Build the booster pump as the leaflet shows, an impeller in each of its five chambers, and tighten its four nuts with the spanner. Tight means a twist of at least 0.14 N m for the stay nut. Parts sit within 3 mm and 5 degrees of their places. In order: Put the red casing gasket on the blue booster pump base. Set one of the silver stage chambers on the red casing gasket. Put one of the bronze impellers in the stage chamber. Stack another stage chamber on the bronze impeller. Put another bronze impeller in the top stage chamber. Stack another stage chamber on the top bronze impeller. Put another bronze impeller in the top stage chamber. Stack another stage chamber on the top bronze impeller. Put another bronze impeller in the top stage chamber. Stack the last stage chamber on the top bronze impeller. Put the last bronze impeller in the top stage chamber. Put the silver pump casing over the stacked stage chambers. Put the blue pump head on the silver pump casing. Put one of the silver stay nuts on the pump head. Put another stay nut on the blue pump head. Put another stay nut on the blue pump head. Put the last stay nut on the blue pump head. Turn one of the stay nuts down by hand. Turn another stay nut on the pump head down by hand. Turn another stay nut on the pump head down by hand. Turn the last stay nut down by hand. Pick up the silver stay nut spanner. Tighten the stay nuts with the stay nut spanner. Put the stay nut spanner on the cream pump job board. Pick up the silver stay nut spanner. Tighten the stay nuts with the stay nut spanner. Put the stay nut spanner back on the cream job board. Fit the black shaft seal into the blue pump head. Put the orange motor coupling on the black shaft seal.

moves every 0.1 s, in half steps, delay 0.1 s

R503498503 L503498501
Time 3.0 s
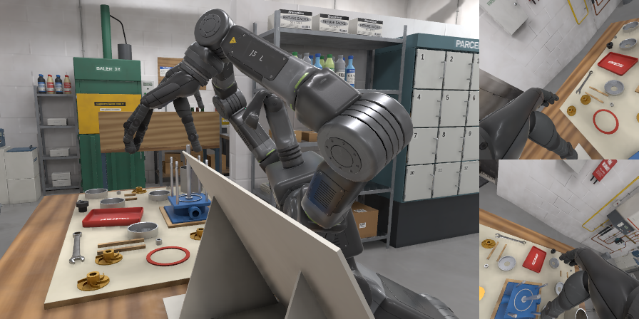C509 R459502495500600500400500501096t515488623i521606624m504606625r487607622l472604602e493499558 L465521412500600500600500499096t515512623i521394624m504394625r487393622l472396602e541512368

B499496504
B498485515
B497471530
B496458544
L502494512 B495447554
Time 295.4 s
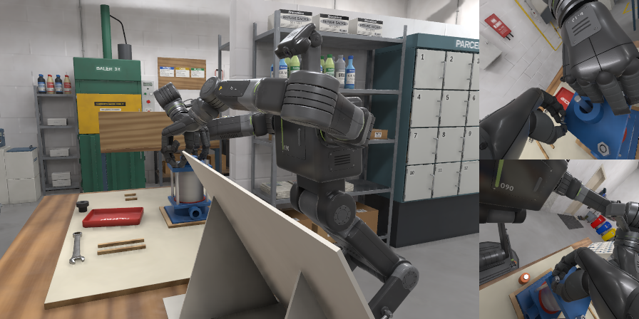C509 R470541513507599493571490430007t514536624i524558625m506559625r490541565l479539559e459529597 L457541485490600502594510468009t513467625i524441625m507447625r490460566l478461559e533499414

R505498502498588501500t503510497r500500497l501500497 L501498502502588499500l501499497
R505498502498588501500r500500497 L501498502503590501500i499509497m500505498r500500497
R507498502500592500500l500500498 L503498501503592501500r500500497l500500498
R507498502500594500500m499495498r500500497l500500498 L503498501500594500500l500500498
R506498500500598500500e496478499 L503498501500598500500r500500497l500500498e433528549
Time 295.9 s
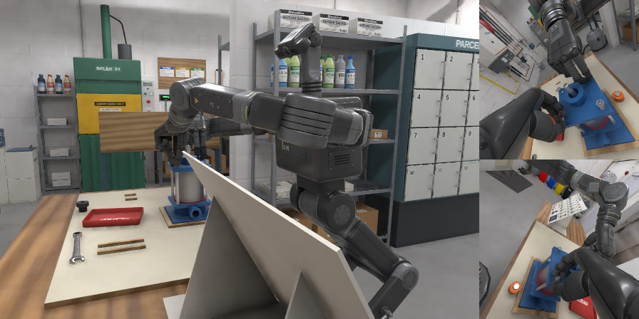C509 R470541514500600490503490401006t515537624i524558625m507558625r490540561l479539555e463526613 L457541485495599509546510412003t514463624i524441625m506449624r491460561l479460555e532509413

R506498498500600500500t503509497r500501497l500501498 L502498499500602500500
R507498495500608500500t505507498i499496499m500496499l500501498 L502498499500610500500m500503498r499500497l500499498
R505498496500618500500t508509498i499495499r500501498 L501498497499618498500e408496607
R505498496499598503500t506504499i499497499m500499499r500500499 L501498497499598498500t501495499i499504499m500502499r500500499l500500499
R505496496499556503500t503500500i500500499m500501500r500499501l500499501e489470440 L503498497500554500500t500501500i500501500m500501500r501500501l500501501
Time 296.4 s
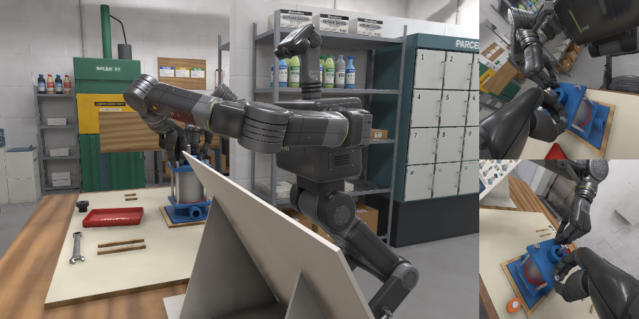C509 R470541514493600493425490435005t508538623i524559625m506555624r490541557l479540552e459519604 L456541485504599510460511409003t514463624i524441625m506448624r490460558l478459553e513513430

Rt504498500i500500499m500503500e498474482 L505498496498516501500i500499500m500499500
R507496495502500499500t504497501i500501500m500504501e501478504 L507498495498498501500t499502500i500499499m500498500
Ri500502500m500504500e501486508 Lt500502500i500499499m500498499
Rt501498500 Lt500503500i500498500m500498500
R502500499t500498500m500502500r500500501 Lt500503500i500497500m500498499
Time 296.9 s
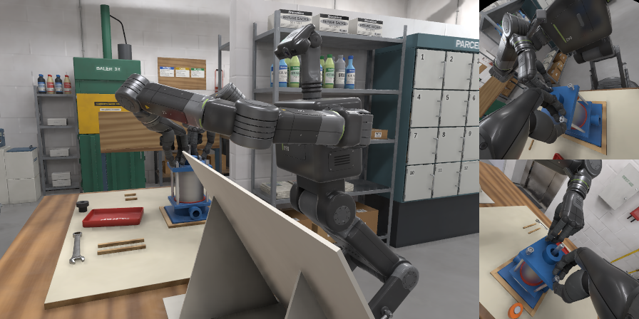C509 R471541513491599494417489446011t511535624i524561625m506560624r490540558l478539553e458513597 L457541485505599509449511415009t514466624i525439625m506445625r491460559l478460554e508511437

Rt502498500r500500503l500500503 Lt500501500i500498500
Rt503498501m500501501r500500504 Li499500500
R502498499500492500500t503498501r500500502l501500503 L504498499500492500500i500501500
R502498499500452500500r500500502 L506498498500454500500
R501498502500412500500i499500501r500500502l500500502e521528596 L508500497500412500500
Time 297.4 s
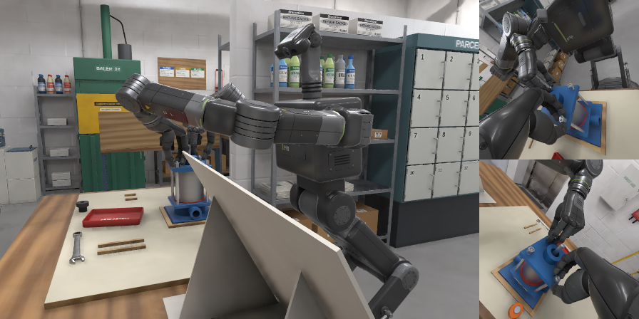C509 R471541513492599494419490442015t514532624i524562625m506562625r491540562l479539556e458513598 L457541485505599509452511413012t514467624i524438625m506443624r491460559l478460554e509512436

R501498504500392500500l500500502 L508498497500390500500
R499496503498394501500r500500502e525526576 L508496499501392502500e587490412
R498498501497398499500 L506498500501398502500m499503499e580472431
R496498501497402499500 L504498499501400502500e574454446
R496498499497406499500t500501500i500499500m500499500r500500502l500500501e495542480 L504496501503404501500t501501500i499500500m500501500r499500502l501500502
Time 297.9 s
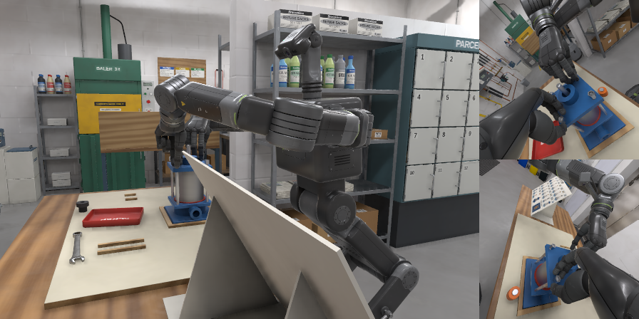C509 R471541514499600491490491401015t515532624i523562626m506562625r491540565l479539558e463519615 L458541485497600508534509406012t514467624i525438625m506442625r491460559l478460554e526511417

R497498499497410499500t500505500i500494500m500495500e488550453 L505494502503408503500t501496500i499505500m501498501r499500507l501501506
R500498500497412499500 L506496504503412503500
R500498500498414501500t500505500i500494500m500495500 L504496505501414502500i500505500
R500498500500432500500t500501500i500495500m500500499 L501496504501434502500i499500500m500499500l500500501e499468509
R500498500500464500500t500505498i500497498m500497498r499500499 L501496504501464502500t502497499i499502499m500502499
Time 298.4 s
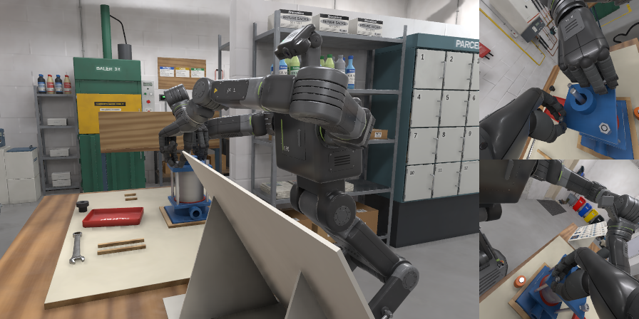C509 R470541513506599491559489420008t516535625i524557626m506558626r491540566l478539559e461528606 L458541485491600504589510455009t513465624i524441626m507441625r490460566l479461559e536497412

R501498502501506502500t499510497i499496498m500496498r500500497l500500498 L501498502500506500500t503492497i499504498m500504498r500499498l500500498
R503500501501546502500l501500497 L503498501500546500500t504490497i499506498m500505498r500500497
R505498502500574500500t499510497r500500497 L500498500500574500500t504489497l501500497
R505498502500586500500r500500497l501501497 L500498500500584500500t503490497i499506498m499504499r500500497
R504498501498590501500m500495498r500500497 L500498500500590500500r500500497l501499497
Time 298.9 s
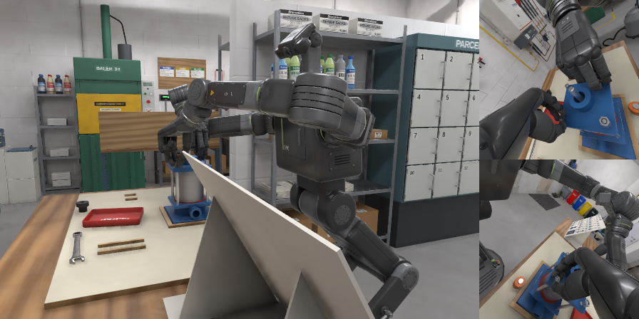C509 R470541514504600491538490408006t514536624i524555625m506559626r490540563l479539557e461527608 L458541485492600506575510435006t514463624i524441625m506443624r490460563l479461557e536500412

R504498501498592501500 L502498499500594500500t500492497
R504498501500596500500t503507498m500494497r500500497l500500498 L502498499502598499500m500502499r500500497l500500498
R504498499500600500500e491476480 L500498500502602499500t500494498m500501499l500500498
R503498497500604500500t505506498r500501497l500500498 L500498500500604500500t500494498r500499497l500500498
R503498497500612500500t508508498m499492497l500501498 L498496501501612502500t499494498i498507498m501502499l500499498e410500593
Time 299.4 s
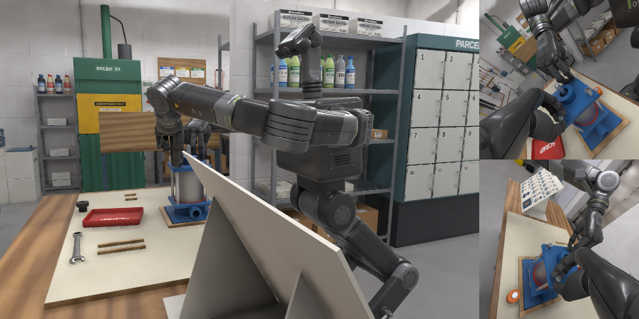C509 R471541514496600491462490408005t509537624i524554625m507559626r491540559l479540553e463521614 L457541484500599510505510401004t515462623i524441625m505444624r490460559l479460554e524511419

R501498497498610501500t508507499m499494498 L498496501500610500500t499495499i499505499m501501500
R500496500499576503500t505503500i499500500m500498499r500500501l500500501 L501496502500574500500t500498500i500502500m500501500r500500501l500500501
Rt502500500i500498499m501503501r500499501 L504496501t500501500i500500499m499499500
R506496498500506500500t503499500i499499499m501506501 Lt499501499i500499499m499497500r500501501
R506498498500498500500t504498500i499499499m500505501 L506498498496496501500t499502499i500498499m500496500
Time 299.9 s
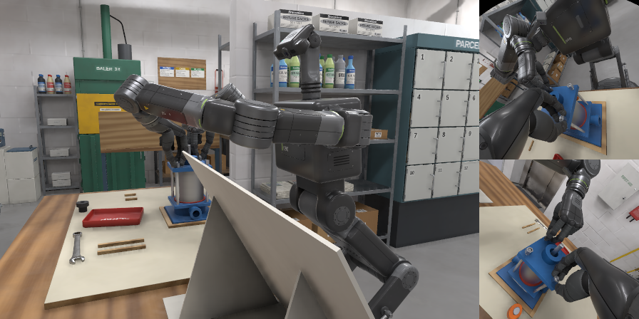C509 R470541513491599494416489447007t505535624i524557626m507558625r491540558l479540553e458515596 L457541485506599510448512415006t516463624i525440625m505445624r490459559l479460553e508511437

Rt504498500i499500499m500504500
Rt505497500i500501499m500503500 L504498499
Ri500501499 Lt499500500
Rt501498500 L502500499500500500500
Ri500501500
